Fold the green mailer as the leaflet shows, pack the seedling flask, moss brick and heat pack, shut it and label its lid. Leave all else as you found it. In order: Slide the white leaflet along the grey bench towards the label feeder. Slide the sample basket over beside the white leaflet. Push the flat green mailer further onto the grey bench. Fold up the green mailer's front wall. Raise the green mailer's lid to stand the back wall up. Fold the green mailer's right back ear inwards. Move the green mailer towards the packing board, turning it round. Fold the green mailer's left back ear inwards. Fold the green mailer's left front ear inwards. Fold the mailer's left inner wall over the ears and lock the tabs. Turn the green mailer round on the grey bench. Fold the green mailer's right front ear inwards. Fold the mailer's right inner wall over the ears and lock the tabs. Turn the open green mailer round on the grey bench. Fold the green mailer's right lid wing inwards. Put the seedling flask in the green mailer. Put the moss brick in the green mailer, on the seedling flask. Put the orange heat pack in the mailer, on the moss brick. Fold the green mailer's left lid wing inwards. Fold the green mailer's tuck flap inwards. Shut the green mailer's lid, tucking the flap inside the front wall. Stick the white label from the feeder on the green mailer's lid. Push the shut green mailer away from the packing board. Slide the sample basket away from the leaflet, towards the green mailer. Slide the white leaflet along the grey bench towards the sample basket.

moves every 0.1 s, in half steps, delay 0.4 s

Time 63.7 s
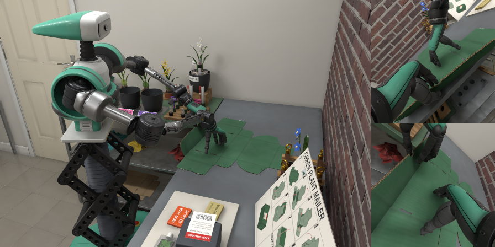C527 R528694570495600492555509583096t515487623i521604625m504605625r487607622l472603603e466625490 L517683604519597486422523559017t515481624i521449625m504448625r487449622l472448610e433621684

Rm501495502 Lt501490498i500505498m500501499r500503500l500502500
Lt502476491i499514494m501505497r500504500l500504500
Lt505464482i498520490m501509495
Lt505463479i497522488m501509495
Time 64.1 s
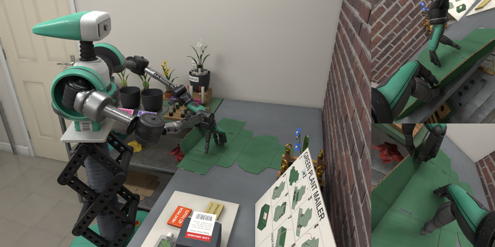C527 R528694570495600492555509583096t515487623i521604625m504605625r487607622l472603603e466625490 L517683604519597486422523559007t515471625i521449626m504449625r487449622l472448610e433621684

Lt505463480i496525487m501509496
Li496526485m500510495
Rm500496502
Li497526486
